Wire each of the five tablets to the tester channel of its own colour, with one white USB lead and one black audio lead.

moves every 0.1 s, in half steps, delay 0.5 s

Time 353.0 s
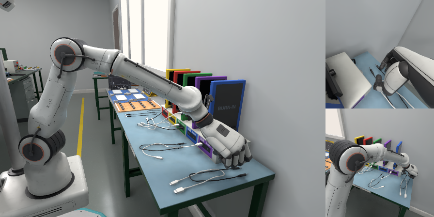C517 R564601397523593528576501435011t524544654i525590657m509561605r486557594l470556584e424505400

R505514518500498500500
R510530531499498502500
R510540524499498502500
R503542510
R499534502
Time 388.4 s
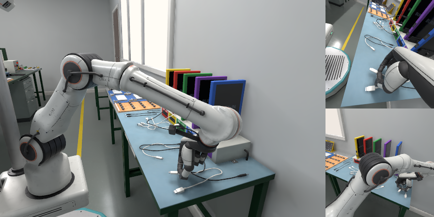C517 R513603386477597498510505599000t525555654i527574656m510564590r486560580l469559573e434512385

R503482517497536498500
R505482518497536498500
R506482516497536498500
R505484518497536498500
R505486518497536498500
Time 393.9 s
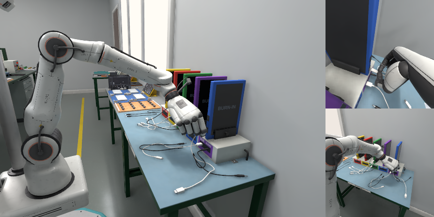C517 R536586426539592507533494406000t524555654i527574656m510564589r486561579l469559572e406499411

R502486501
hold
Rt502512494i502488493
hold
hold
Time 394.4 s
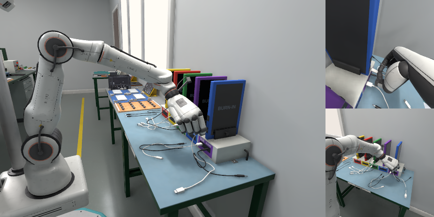C517 R536584426539592507533493406000t524555654i527574657m510564589r486561579l469559572e406499410

R505496503t503518490i504482489m500500501r500500501l501500501
R507494505t504525485i505476484
R507494507t505526485i506476483l501500500
R510494510i506475483r500500499
Rt505526484
Rm500500499
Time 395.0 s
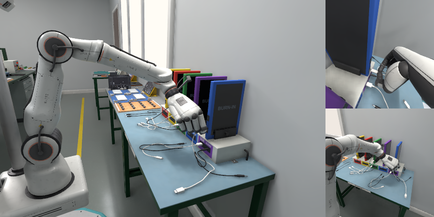C517 R536584426539592507533494406000t524555655i526574657m510564589r486561580l469559572e406499410

hold
hold
R511494508
R515492510
R516492512
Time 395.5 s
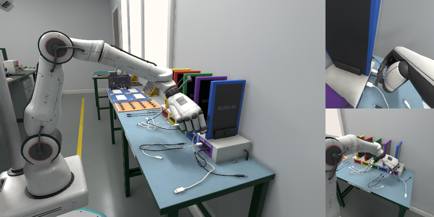C517 R536583426539592507533494406000t524556655i526575657m510564589r486561580l469559572e406499411

R520492514
R522494513
R521496512
R522496513
R526496516
hold
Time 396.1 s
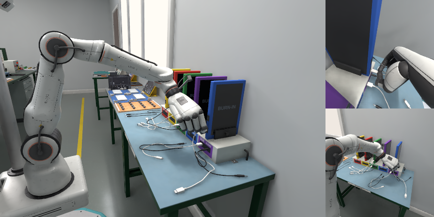C517 R537583427539592507533494406000t524556655i526575658m510564589r486561580l469559572e407499411

hold
R516496512t504523486i505476484m499500502r500500501l500500501
R507496507t503512492i503489491m499501505r500498505l501499502
R503496507t501498498i500503497m499499512r500495508l501498506
R498496506t501493500i499508499m500498513r500498507l501498506
R496494502t500491501i498508500m500498510r500499504
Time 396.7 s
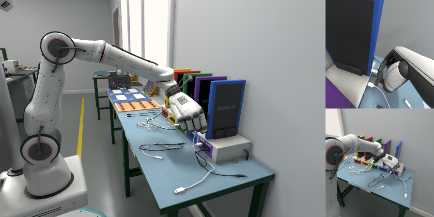C517 R537583427538592507532494405000t523557655i526575657m510564589r486561580l469559572e408499412

R490496498i498507501r500500503l500499502
R486490495t500498500i499503500m500500502r500500503l500500502
R483484496t500499500r500500503l500500502
R463488496500500503500i500499500r500500503l500500502
R440502502501502506500r500500503l500500502
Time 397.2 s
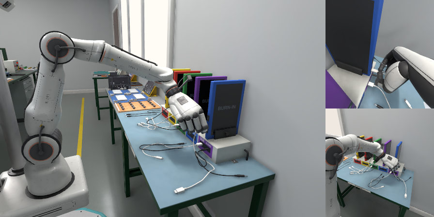C517 R537583428539592507533494406000t525553654i526581656m509562602r486557588l469557579e406499411

R428526518501504508500l501500502
R427550537501504513500
R434566549501504516500l501499501
R441570549502504514500l500499501
R456562538502504511500l500499501
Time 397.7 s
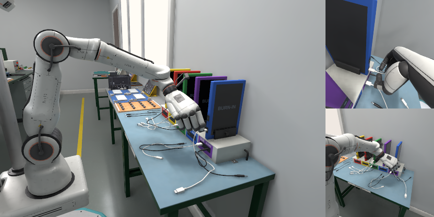C517 R530581427538592508533494406004t524548654i525585656m509562605r486557592l469557582e400497408

R470552525502504511500
R486530512
hold
R498498499
hold
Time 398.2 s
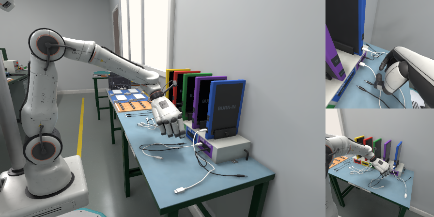C517 R512595437529595507530498405004t524548655i525585657m509562605r486557594l470556584e400498411

hold
hold
R501500498
hold
hold
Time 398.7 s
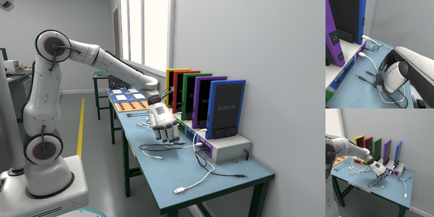C517 R510601440526596507529500404004t524548655i525585657m509562605r486557594l470555584e401498412

hold
R516512502500502500500
R530526506500504500500
R523538506500504500500
R506540502500504500500
R498532499
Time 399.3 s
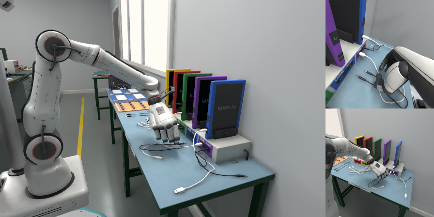C517 R510601440526596507528500404004t524548655i525585657m509562605r486557594l470555584e402498412

R498522499
R498510499
hold
hold
hold
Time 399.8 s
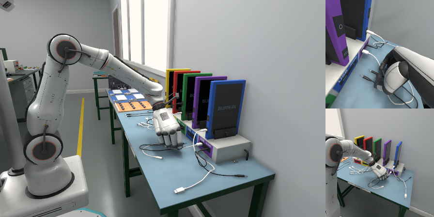C517 R514610441525597506525500403004t524548655i525585657m509562605r486557594l470555584e409501417

R498500499
R498502499
hold
R498502499t500503500i500497500
Rt500505500i500495500
hold
Rt500504500i500500499
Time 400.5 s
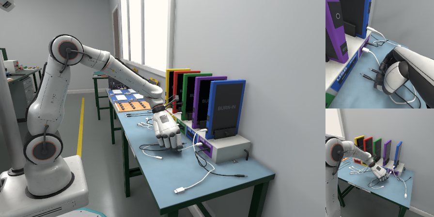C517 R514612441525597506525500403004t524548655i525585657m509562605r486557594l470555584e410501418

Rt500503500i500501499
Rt500503500
Rt500503500
Rt500503500
Rt500504500
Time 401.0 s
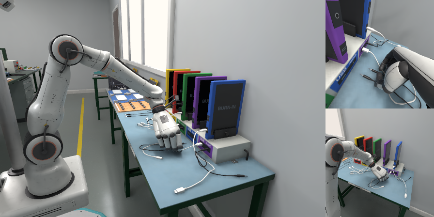C517 R514612441525597506525500403000t524553655i525584657m509561605r486557594l470555584e410501418

hold
Rt500504500
hold
Rt500501498i500497499r500500499
Rt501505497i501493498m500500496r500500496l501501497
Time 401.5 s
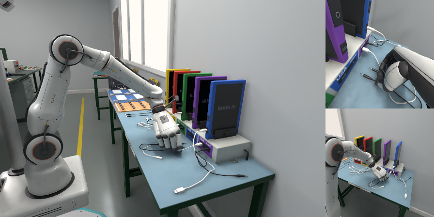C517 R514612441525597506526500403000t524558655i525585656m509562605r486557594l470555584e410501418

Rt502509495i502489496m500499495l501501496
Rt501509495i502489495m500500495r500500496
R500502500m500500495r500500496l501501497
R500502500m500500496r500500496l501501497
Rm500500496r500500496l500501497
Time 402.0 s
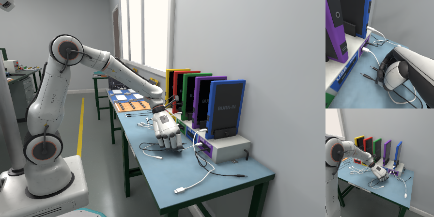C517 R514612441525597506525500403000t525562653i526584656m509562604r486557593l470556584e410501418

R498496499t502509495m500500496r500501496l500500497
R498484499m500500496r499501496l500501497
R501466498m500500496r499501496l500501497
R505438489501498498500
R511416478501494498500m500502498r500502497l500501498
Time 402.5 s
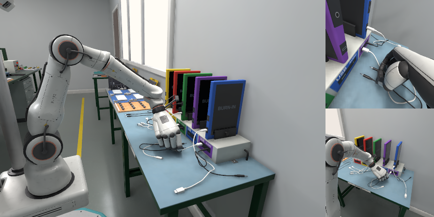C517 R514612441525597506525500403000t524562653i525583656m509561596r486557586l470558577e410501418

R515406464501494498500
R522406455501494498500i502489495m500502498
R527410448500494497500r499502499l500500499
R532414447500494497500
R544422455500496497500
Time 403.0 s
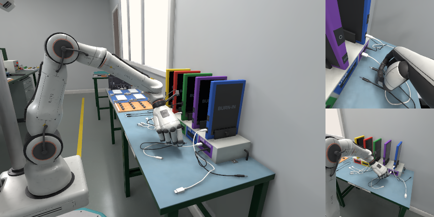C517 R515600439526596507527500404000t525562653i526582656m509562591r486559581l469559573e405499414

R550436467500496497500
R546462486
R536486501
R521498505
R508498503
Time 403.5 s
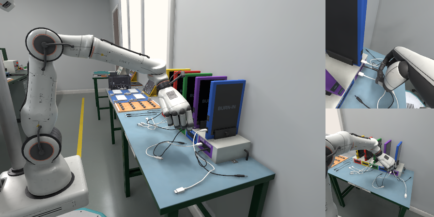C517 R524576426526596510533501406000t525562653i526582656m509564589r485561579l468559572e399497407

hold
hold
hold
R499498502501500496500
R501496506502500494500
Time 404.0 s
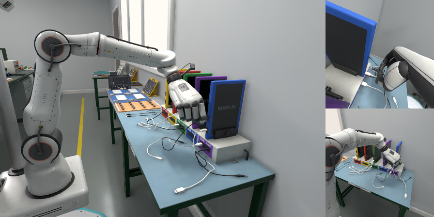C517 R532571425527596510534500406000t525562653i526582656m509564589r485561579l468559572e404498409

R500496507
R501498506502500497500
R503498502
R504498501
R504498501
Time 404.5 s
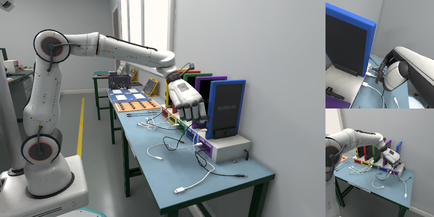C517 R533571426529595510534500406000t525562653i526582656m509564589r485561579l468559572e404498409

R502498501
R502494501
hold
R500494503
R500494503
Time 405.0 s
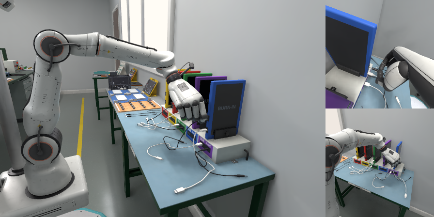C517 R534571427530595511534500406000t525562653i526582656m509564589r485561579l468559572e404498409

R500494503
R500494503
R504496501
R507500497
hold
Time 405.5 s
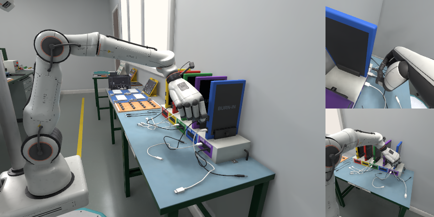C517 R534570427531595511533500406000t524562654i526582656m509564589r485561579l468559572e404498409

hold
hold
R504498501t503517491i503484491m500500501r500500501l501500501
R506498502t505523485i505478486
R508500503t505524485i505477486
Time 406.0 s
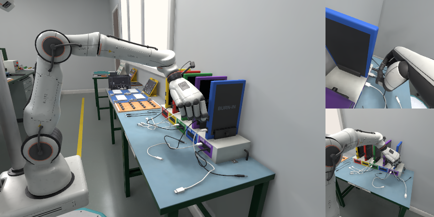C517 R534570427531595511534500406000t524562654i526582656m509564589r485561579l468559572e405498410

R509500504t505524484i505476485r500500499
R509498504l501500499
R512496504t506524484m500500499
R514496505
R515496506
R516496509
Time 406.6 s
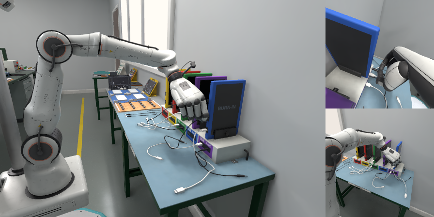C517 R535570428530595511533500406000t523562654i526581656m509564590r485561580l469559573e406499410

R513498506
hold
hold
R508498503t506521486i505478487m500500501r500500501l500500501
R503498502t503508493i502487493m500498507r500497504l501500504
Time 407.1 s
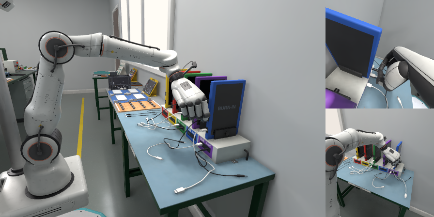C517 R537570428530595511533500406000t523562654i526581656m509564589r486561579l469559572e408499411

R502498501t502493499i501498499m500501510r500497509l501497509
R497498500t501487501i499503500m500499513r500498507l501497510
R496498499t501487501i499504501r500499504
R492496497t500492501i499504501m500498505r500500503l501499504
R491490496t500498500m499500503r500500503
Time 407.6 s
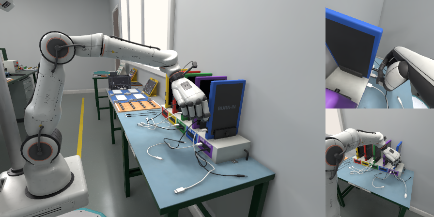C517 R537570428531595511533500406000t523562654i526581656m509563591r486560581l469559573e407499411

R485482497t500499500i500502500r500500503
R468490500t500495500i499505500m500500501r500500503
R449504506500504500500r500500503
R447528526501508498500
R453550550501510498500i500501500
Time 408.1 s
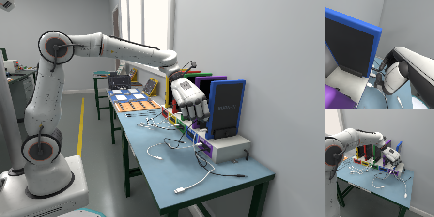C517 R535568428531595511534500406003t524549655i525585657m509562605r486557591l470555584e406499410

R461564558498512499500
R465568563500514500500
R469566564500512500500
R471566562501512498500
R473566559501512498500
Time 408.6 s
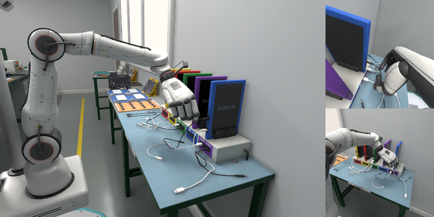C517 R524575435533594510528500404011t524543655i525590657m509562605r486557594l470555585e400497409

R474564555502510501500
R478556541502508501500
R486542527503506500500
R494524513
hold
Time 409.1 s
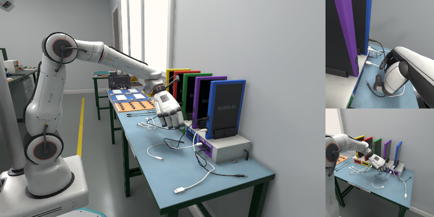C517 R516593452536593504516499401011t524543655i525590657m509562605r486557594l470555585e407500418

hold
hold
hold
hold
R514510500
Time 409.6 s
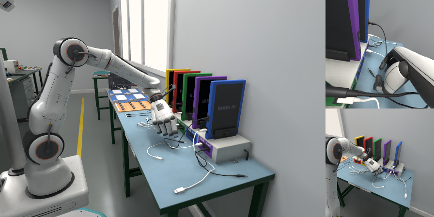C517 R513601457537593504512499401011t524543655i525590657m509562605r486557594l470555585e411503424

R530524502
R523538502500502503500
R507540500
R498532499
R497520498
R498508499
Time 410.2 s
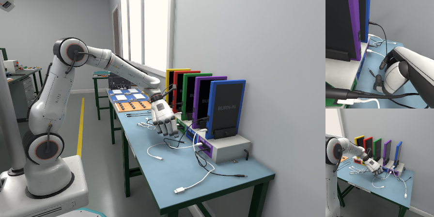C517 R516603458536593504512500401011t524543655i525590657m509562605r486557594l470555585e413504426

R498502499
hold
hold
hold
R500500497
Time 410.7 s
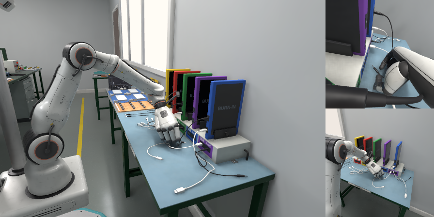C517 R518611458535594504511500401011t524543655i525590657m509562605r486557594l470555585e417506428

R501502498
hold
R498502499t500504500i500497500
Rt500506500i500495500
hold
Ri501495500
Rt500502500i501495500
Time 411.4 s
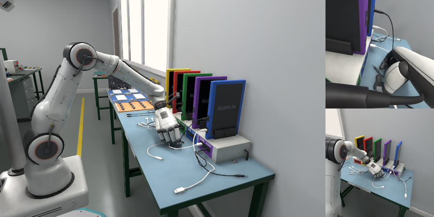C517 R518612458535594504511500401011t524543655i525590657m509562605r486557594l470555585e417506428

R500502500t500502500i501495500
Rt500503500i500495500
R500502497t500503500i500495500
Rt500503500i500495500
Rt500503500i501495500
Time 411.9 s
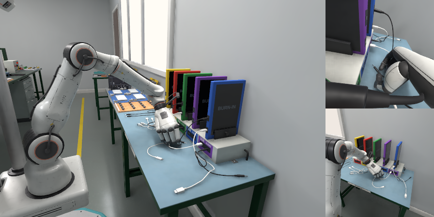C517 R518612458535594504512500401002t525550655i526583657m509562605r486557594l470555585e417506428

Rt500504500i501495500
Ri501495499
Rt500499500i500499500
Rt500503499i500496498m500500499r500500498l500500499
R500504497t500504498m500500496r500500496l500501497
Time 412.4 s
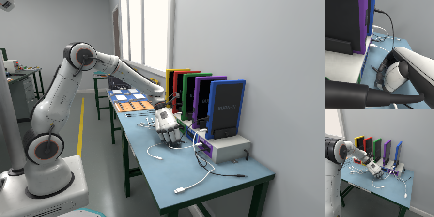C517 R518612458535593504512500401000t525553654i526577657m509561605r486557594l470555585e417506428

Rt500505498i501495497m500500495r500500496l500500496
Rm500500495r500500496l501501496
Rt500506498i501494497m500500496r500501496l501501497
Rm500500496r500501496l500501497
R500496497t500507497i501493496m500501496r500501497l500501497
